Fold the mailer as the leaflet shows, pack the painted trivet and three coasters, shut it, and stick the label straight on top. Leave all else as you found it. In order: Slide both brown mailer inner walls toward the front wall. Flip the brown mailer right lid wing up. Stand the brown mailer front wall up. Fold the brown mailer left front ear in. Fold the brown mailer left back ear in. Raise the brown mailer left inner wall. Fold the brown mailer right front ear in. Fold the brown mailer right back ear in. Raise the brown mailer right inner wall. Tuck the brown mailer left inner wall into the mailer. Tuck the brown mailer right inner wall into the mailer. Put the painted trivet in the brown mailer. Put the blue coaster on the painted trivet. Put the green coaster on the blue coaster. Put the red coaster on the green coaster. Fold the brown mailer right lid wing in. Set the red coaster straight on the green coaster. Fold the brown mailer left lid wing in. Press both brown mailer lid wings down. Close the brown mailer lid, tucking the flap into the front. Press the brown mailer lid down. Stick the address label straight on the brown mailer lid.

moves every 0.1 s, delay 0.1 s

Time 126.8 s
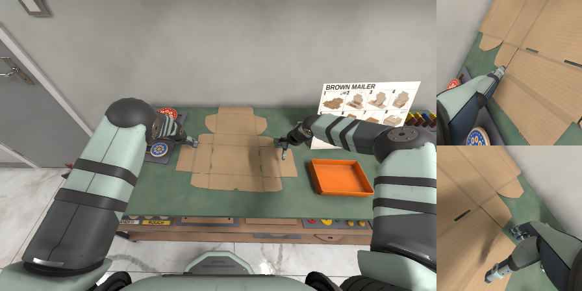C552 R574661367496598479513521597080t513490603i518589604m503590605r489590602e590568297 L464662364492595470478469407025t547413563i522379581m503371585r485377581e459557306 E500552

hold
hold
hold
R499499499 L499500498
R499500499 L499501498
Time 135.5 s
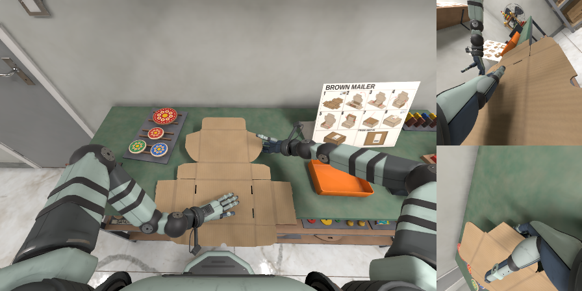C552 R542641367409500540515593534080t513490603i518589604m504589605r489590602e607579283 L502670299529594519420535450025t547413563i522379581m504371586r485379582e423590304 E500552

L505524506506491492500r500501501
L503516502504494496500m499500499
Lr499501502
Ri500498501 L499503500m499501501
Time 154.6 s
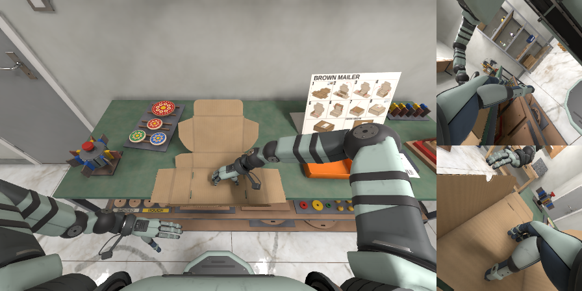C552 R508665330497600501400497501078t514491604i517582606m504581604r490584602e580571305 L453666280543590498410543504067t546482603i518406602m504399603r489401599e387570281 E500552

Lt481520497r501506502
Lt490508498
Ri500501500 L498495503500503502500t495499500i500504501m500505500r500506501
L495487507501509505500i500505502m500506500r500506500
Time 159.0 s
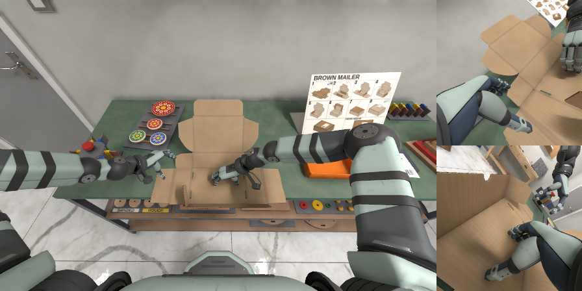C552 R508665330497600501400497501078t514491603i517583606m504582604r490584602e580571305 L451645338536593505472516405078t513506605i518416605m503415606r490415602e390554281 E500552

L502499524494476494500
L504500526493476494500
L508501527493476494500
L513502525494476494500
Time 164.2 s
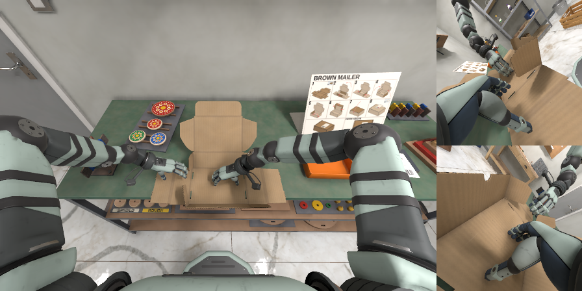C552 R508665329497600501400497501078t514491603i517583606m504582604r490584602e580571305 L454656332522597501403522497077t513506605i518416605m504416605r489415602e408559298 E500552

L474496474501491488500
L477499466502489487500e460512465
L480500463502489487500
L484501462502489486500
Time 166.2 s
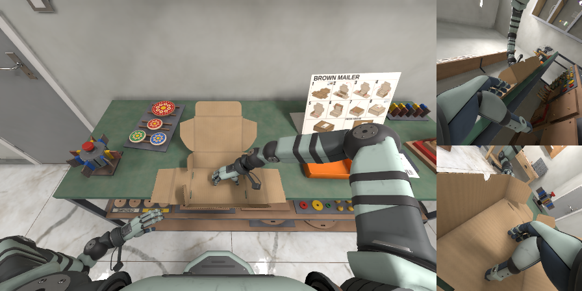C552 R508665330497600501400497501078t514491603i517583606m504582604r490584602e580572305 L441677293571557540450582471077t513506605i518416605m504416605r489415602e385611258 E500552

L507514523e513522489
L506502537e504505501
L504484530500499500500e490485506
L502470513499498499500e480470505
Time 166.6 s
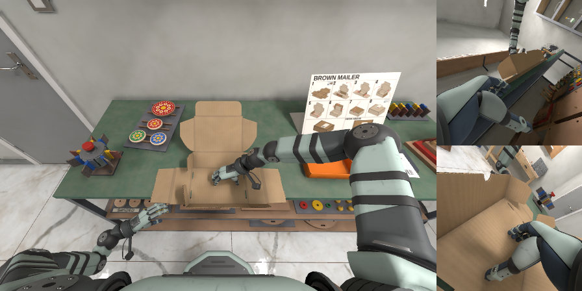C552 R508665330497600501400497501078t514491603i517583606m504582604r490584602e580571305 L443680304572554543454584472077t513506605i518416605m504416605r489415602e391621254 E500552

L504470503495496494500e483475499
L507476501490494488500m499499500
L510483500487493485500
L512486501487493484500m499498500
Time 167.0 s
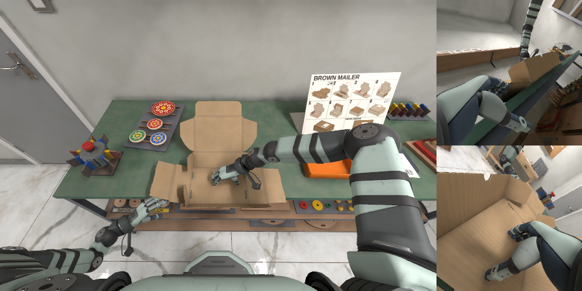C552 R508665330497600501400497501078t514491603i517583606m504582604r490584602e580572305 L445669305576550542466585461077t513506605i518416605m504417605r489415602e385612254 E500552

L513488502487493484500m499498501
L513488502487493483500i499497500
L513487501488497482500i500496499m500501500
L513487501490501480500m500501500e506512492
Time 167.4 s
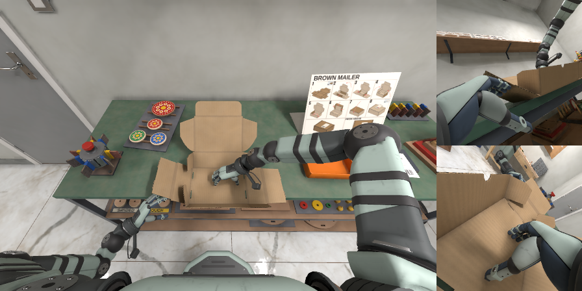C552 R508665330497600501400497501078t514491603i517583606m504582604r490584602e580571305 L450663305583538541491581442077t513506605i517419606m503415606r489415602e385614252 E500552

L514486500492503479500i500495499e508515487
L515487498492503479500i501495499e509516487
L518487498492503478500i501496499e512517491
L521488498492503479500e513518492
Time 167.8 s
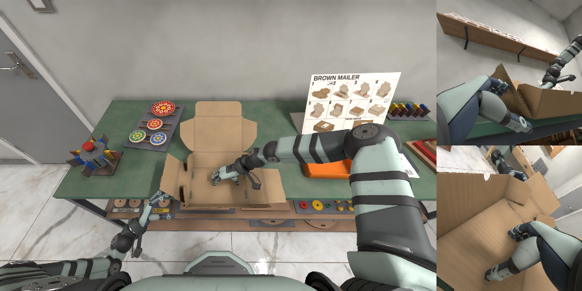C552 R508665330497600501400497501078t514491603i517583606m504582604r490584602e580572305 L456657305593515534513572432078t513506605i517415605m503416606r489415602e388619248 E500552

L526490500495506486500e511513499
L530492502499509492500
L528493504501511495500i501501501
L522496504501510497500
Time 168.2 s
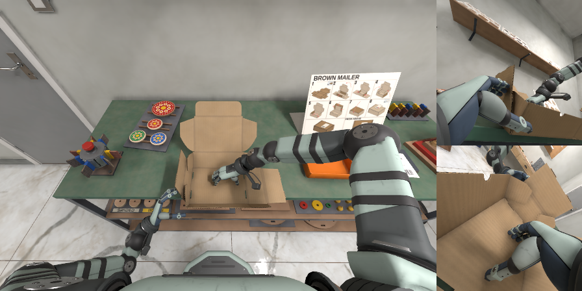C552 R508665330497600501400497501078t513491603i517583606m504582604r490584602e580572305 L467652304597498523519565426079t513506605i518413605m503416606r489415602e393625247 E500552

L505501502500502500500i500502501m501500500
L488505500499494503500i500503500
L476506498499490505500
L472505496501490507500
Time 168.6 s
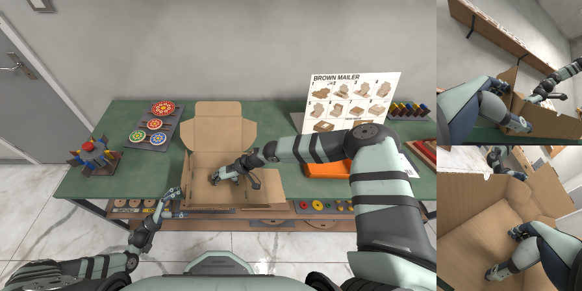C552 R508665330497600501400497501078t514491603i517583606m504582604r490584602e580571305 L466653305597499523518565426078t513506605i518415605m504415605r489415602e394626249 E500552

L474504494505495513500
L479503494509500521500i499500500
L483501494512503525500
L485501494512504525500
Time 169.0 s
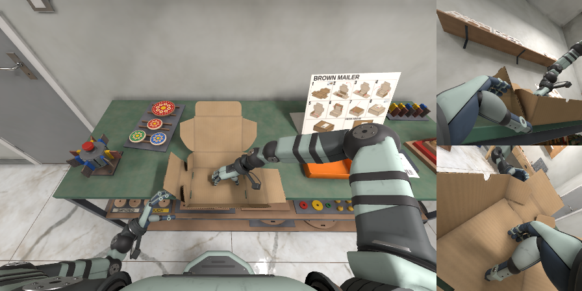C552 R508665330497600501400497501078t514491603i517583606m504582604r490584602e580572305 L456655303594518530507575434077t513506605i517416605m504415606r489415602e387619247 E500552

L487500494512504525500
L489499494512504525500i501500500
L491498494512504525500
L491497495512504526500
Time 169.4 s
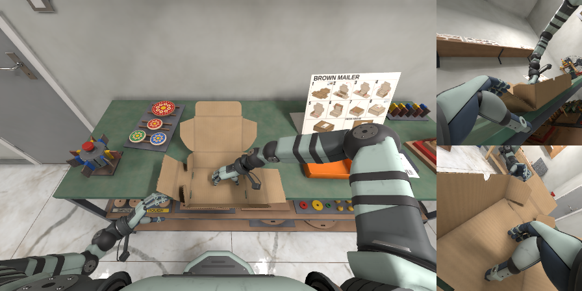C552 R508665330497600501400497501078t514491603i517583606m504582604r490584602e580572305 L450656300583546532474582449077t513506605i517416605m504416606r489415602e379604248 E500552

L491496496512503526500
L492496496511503524500
L496498498507503515500
hold
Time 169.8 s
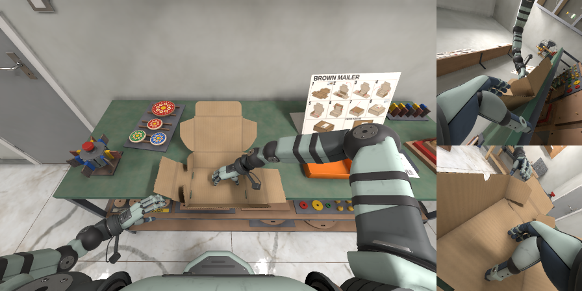C552 R508665330497600501400497501078t513491603i517583606m504582604r490584602e580572305 L445655298565566538445575464077t513506605i518416605m504416606r489415602e374589244 E500552

hold
hold
hold
Rt499505502 L500480501496504508500
L499460501492509515500
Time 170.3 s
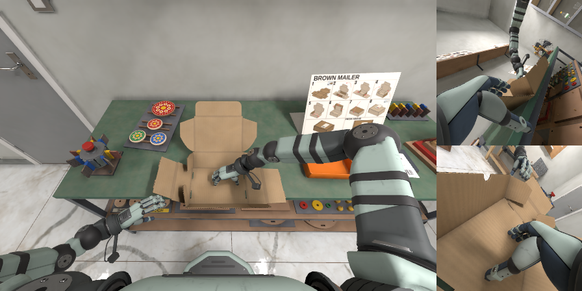C552 R508665330497600501400497501078t513491603i517583606m504582604r490584602e580572305 L445655298564567538443574465077t513506605i518416605m504416606r489415602e373587244 E500552

Rt499504501i500501500m500502501r500501500 L499453500491512518500e499454471
Rm500503501 L501459501491512519500e501468479
Ri500502500 L506472506493511517500e501488496
R506513498t499504501m500504501 L513484513495511514500
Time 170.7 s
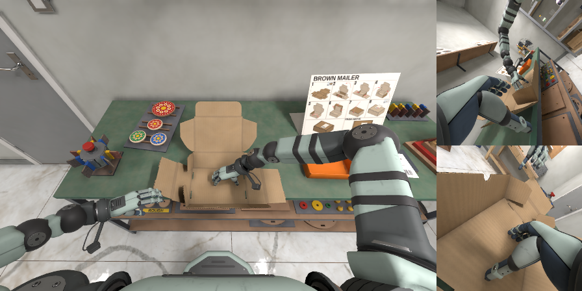C552 R508665330497600501400497501079t513491604i517584606m504582604r490584602e580572305 L444639298549584521422554468077t513506605i518416605m504416606r489415602e372570234 E500552

R512507497t499505501 L524490522496511513500
R520499496498500499500m500504501 L533492528496510513500
R525490495498500499500 L540492531497510513500
R525480495499500500500m500499500 L542492531497510513500
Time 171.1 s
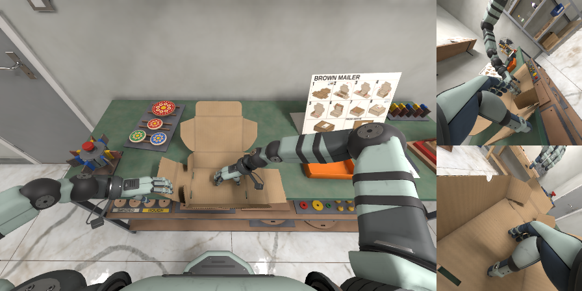C552 R512665329499600500400499501076t512497605i518585606m504587605r490585602e582570303 L453634305533594509409535478077t513506605i518416605m504416606r489415602e373578245 E500552

R524473495500499501500t500498500m500498500 L539492527497510513500e530521574
R523470495500499502500 L534494523497510512500e536513568
R522468495500498503500 L534504520498508510500e538509557
R523469494500498503500 L538517518500505507500e539511547
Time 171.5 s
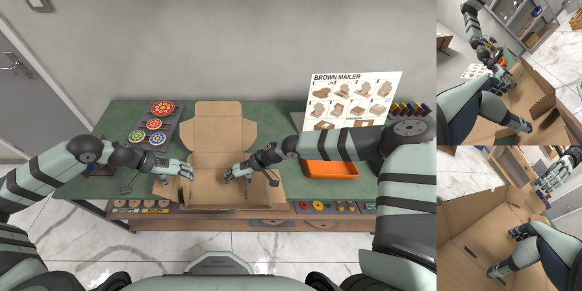C552 R521654326498600499400498501077t512495605i518585606m504585605r490585602e591562297 L468630316517599502402517491077t513506605i518416605m504416606r489415602e384587274 E500552

R524475490500498503500 L542525519500504506500e542513541
R526483486500498504500 L543527519500504505500
R528492480499496505500 L537528516501504505500
R530498475499494505500 L527528511501503505500
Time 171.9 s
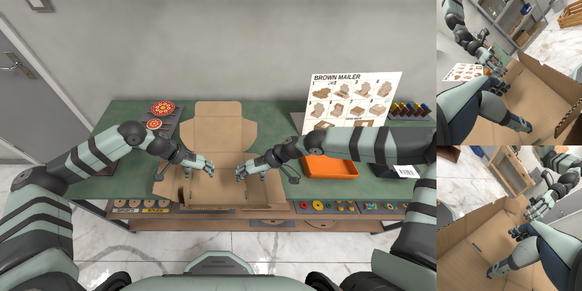C552 R531644323493600499400493498077t512494605i518585606m504585605r490585602e601556287 L485640325507600499400507498077t513506605i518416605m504416606r489415602e402592292 E500552

R531501470499492506500 L514528505501502503500
R531502466499492506500e524509471 L505529501
R528502464499492506500 L500530498
R525503463499492506500 L500529498
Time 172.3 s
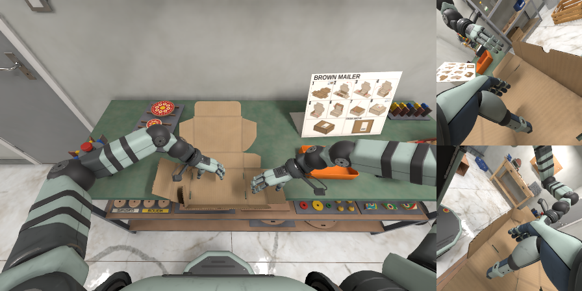C552 R544644310484599497402484488077t512494605i518585606m504585605r490585602e612558275 L492652328503600500400503501077t513506605i518416605m504416606r489415602e410596297 E500552

R520507461499492505500 L500527499e506515497
R514512459499492504500 L500523499e506514497
R509518463499493504500 L500513499
R504522471499494504500 L499505499500500500500
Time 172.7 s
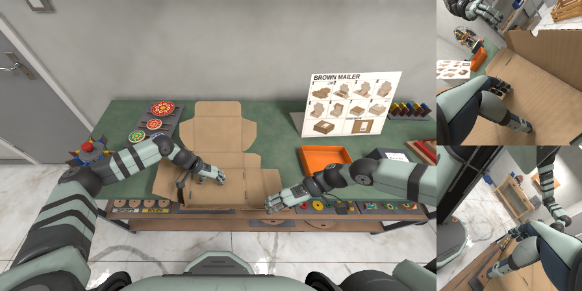C552 R553647294477597494406476477077t512494605i518585606m504585605r490585602e619561263 L493663329503600500400503501077t513506605i518416605m504416606r489415602e412602296 E500552

R501525486499496502500 Lm499499500
R499526499499498501500
R498526505 Lt500499500
R498523506
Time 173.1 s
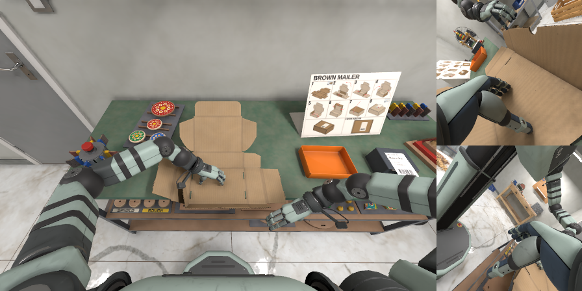C552 R554658287473596491408472471077t512494605i518585606m504585605r490585602e618566268 L493664329503600500400503501078t513507604i518416605m504416605r489415602e412602297 E500552

R498513503 Lt500498501
R499504501 Lt499498501
Lm499498501
Lt499497500
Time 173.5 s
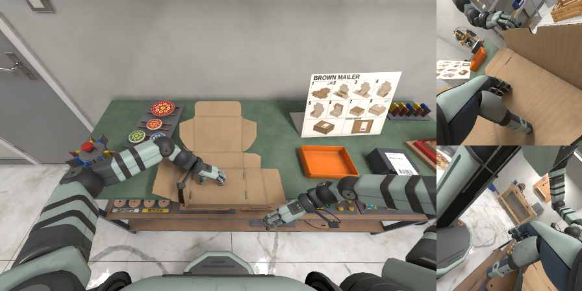C552 R554664289473596491409472471077t512494605i518585606m504585605r490585602e616569272 L493664329503600500400503501078t513507604i518416605m504416605r489415602e412602297 E500552

hold
hold
R499500500 Lm498498501
hold
